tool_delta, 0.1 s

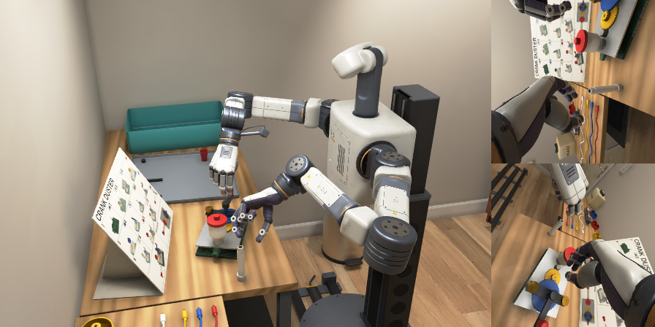R -72 744 1282, -8 100 1, -19 0 -98, 8, tips 15 35 125, 24 60 125, 6 57 125, -10 40 66, -21 39 60. L -8 758 1065, -28 76 -59, 90 0 -43, 39, tips 15 -20 124, 23 -74 125, 6 -74 125, -10 -41 66, -22 -39 59. Base. Camera 926, -1 45 89, 100 2 0

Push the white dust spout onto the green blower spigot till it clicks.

R484462522500507496492t500505500i500496500m500495500r500500500l500500499 L536481499495482495499t500500500i500500500r500500500l500500499
